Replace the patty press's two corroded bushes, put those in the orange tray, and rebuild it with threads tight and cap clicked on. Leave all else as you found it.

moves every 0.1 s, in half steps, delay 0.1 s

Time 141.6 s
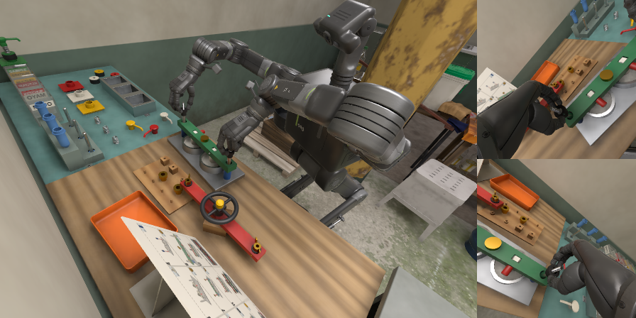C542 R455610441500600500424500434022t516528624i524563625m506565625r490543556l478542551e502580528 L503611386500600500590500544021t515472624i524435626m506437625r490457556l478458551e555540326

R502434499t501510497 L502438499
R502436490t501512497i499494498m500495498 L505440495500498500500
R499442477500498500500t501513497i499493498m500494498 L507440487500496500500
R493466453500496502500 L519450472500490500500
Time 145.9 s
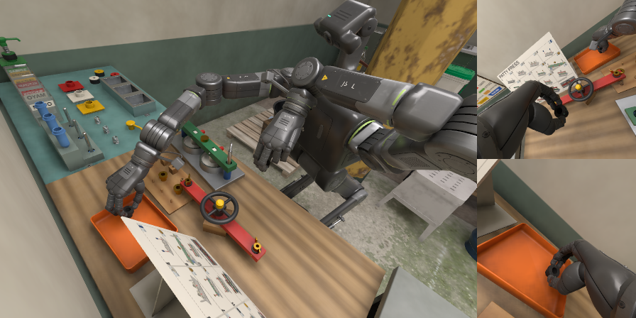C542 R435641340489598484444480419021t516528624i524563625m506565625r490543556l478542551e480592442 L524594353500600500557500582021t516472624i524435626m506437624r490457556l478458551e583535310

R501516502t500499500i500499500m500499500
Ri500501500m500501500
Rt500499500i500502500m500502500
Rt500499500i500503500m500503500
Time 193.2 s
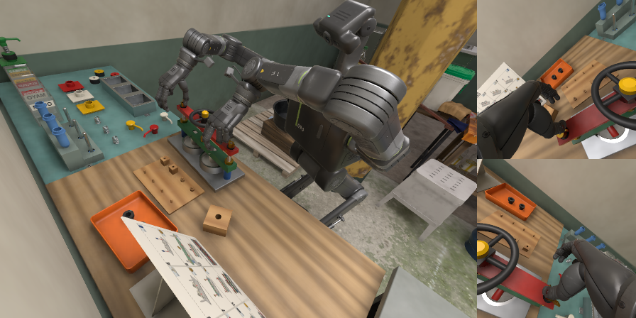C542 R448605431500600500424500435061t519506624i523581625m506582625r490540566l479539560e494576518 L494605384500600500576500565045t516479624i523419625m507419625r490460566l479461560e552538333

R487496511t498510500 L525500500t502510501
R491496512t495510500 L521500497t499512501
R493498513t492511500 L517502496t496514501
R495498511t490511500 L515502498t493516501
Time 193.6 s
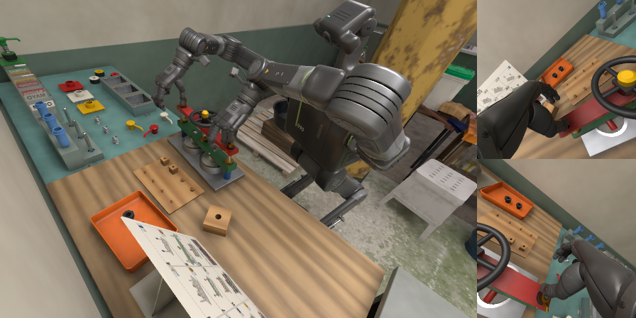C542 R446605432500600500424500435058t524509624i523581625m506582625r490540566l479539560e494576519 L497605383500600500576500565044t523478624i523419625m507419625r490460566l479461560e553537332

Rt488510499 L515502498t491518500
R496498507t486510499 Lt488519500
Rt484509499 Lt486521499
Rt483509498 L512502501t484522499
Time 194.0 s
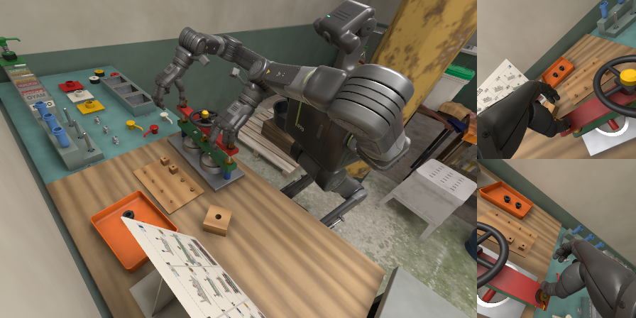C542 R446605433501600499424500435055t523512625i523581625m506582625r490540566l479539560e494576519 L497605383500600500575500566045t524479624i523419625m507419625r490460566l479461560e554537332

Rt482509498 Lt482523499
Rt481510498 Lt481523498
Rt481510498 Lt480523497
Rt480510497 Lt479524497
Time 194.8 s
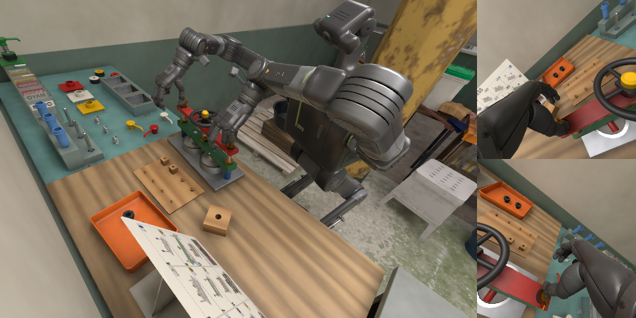C542 R446605432501600499424500435054t519512624i523581625m506582625r490540566l479539560e494576519 L496604383499600501575500566051t519485625i523419625m507419625r490460566l479461560e553537332

R504496493t478510496 L501504511t477521494
R509494488t479510496 L495502511t479519494
R513480489 L494488509t482515495
R510460494 L496466501t486511495
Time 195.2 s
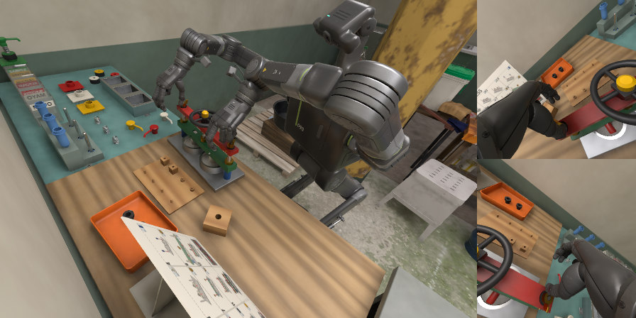C542 R448605430501600499424500436052t509514624i523581625m506582625r490540566l479539560e493575518 L494605385500600500575500566056t509490623i523419625m507419625r490460566l479461560e552537335

R507438504t490506498 L503442495t490504496
R506426516t493501499 L511428488t493501498
R506422532t510491502i500504500m501503500 L527424482t510504503i500489500m500488500
R499420555t515483503i500509500m501509500 L548420473t514507505i500483500m500483501e554468472
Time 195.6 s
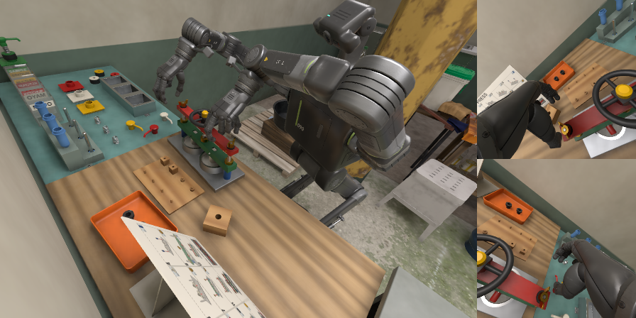C542 R449594432500600499424500435046t499521622i523581625m506582625r490540566l479539560e494572517 L495594384500600500576500565063t499496620i523419625m507419625r490460566l479461560e557533333

R492420572t513479502i500514500m500514500 L566420467t514513503i500482500m500480500e566466467
R493420579t507480501i500516500m500516500 L572420466t508511501i500489500m500485500e568470466
R495430571t503482499i500512500m500516500 L565430469i500492499e559478471
R495448552i500510499 L549448475e544484480
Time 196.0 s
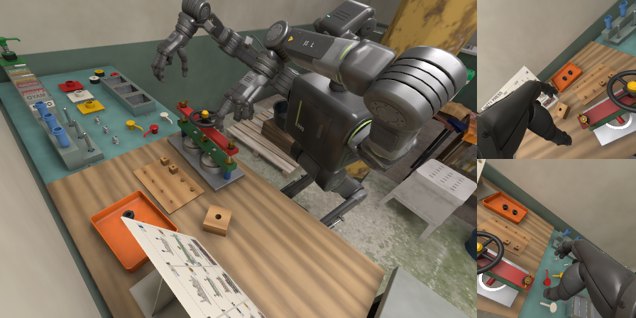C542 R447579445500600499424499435088t514495625i524599626m506598626r490540566l479539560e497570521 L506579378500600500576500565096t515511623i524398625m507396625r490460566l479461560e570528326

R496468532 L531468485t500501500
R499484514 L514486493
L505496497
hold
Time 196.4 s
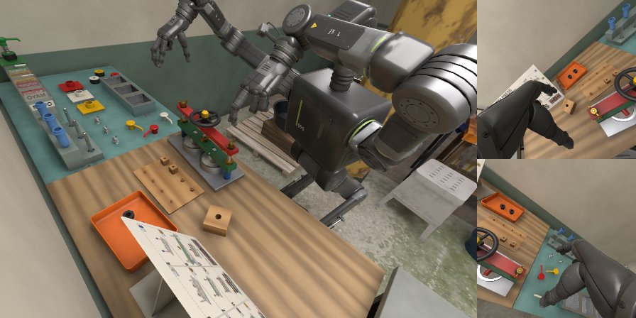C542 R446573451500600499424500435096t515488623i523604625m507606626r490540566l479539560e498569522 L512573376500600500576500565096t515512623i523396625m507394625r490460566l479461560e573526324

hold
hold
hold
R505496497
R505496495
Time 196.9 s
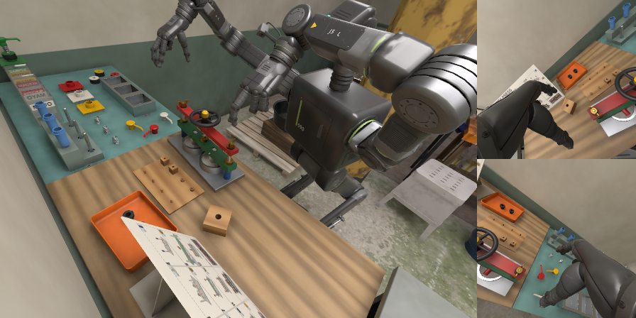C542 R446573451500600500424500435096t515488623i523604625m507606626r490540566l479539560e498569522 L512573375500600500576500565096t515512623i523396625m507394625r490460566l479461560e573526324

R505496495
hold
hold
R504498499
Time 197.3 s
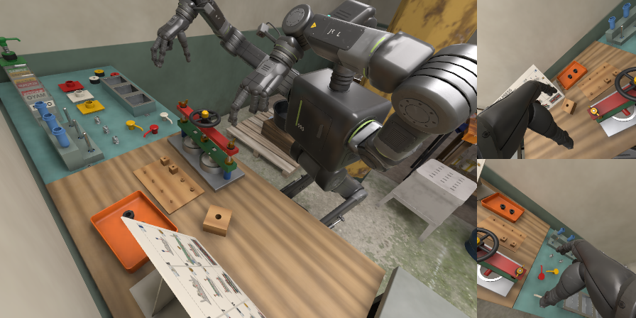C542 R446573451500600500424500435096t515488623i523604625m507606626r490540566l479539560e498569521 L512573375500600500576500565096t515512623i523396625m507394625r490460566l479461560e573526324

hold
hold
hold
hold
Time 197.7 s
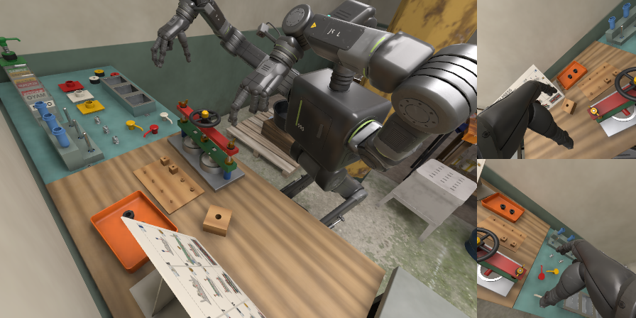C542 R447573451500600500424500435096t515488623i523604625m507606626r490540566l479539560e498569522 L512573376500600500576500565096t515512623i523396625m507394625r490460566l479461560e573526324

hold
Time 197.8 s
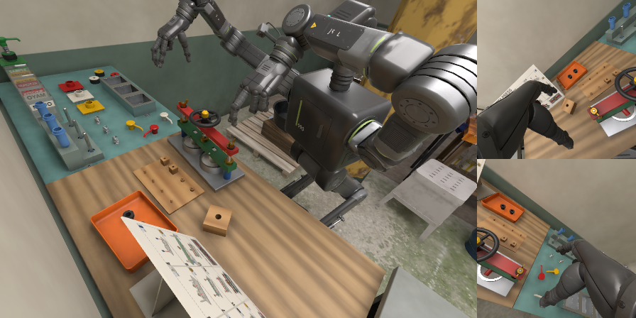C542 R447573451500600500424500435096t515488623i523604625m507606626r490540566l479539560e498569522 L512573376500600500576500565096t515512623i523396625m507394625r490460566l479461560e573526324

hold
hold
hold
hold
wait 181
done
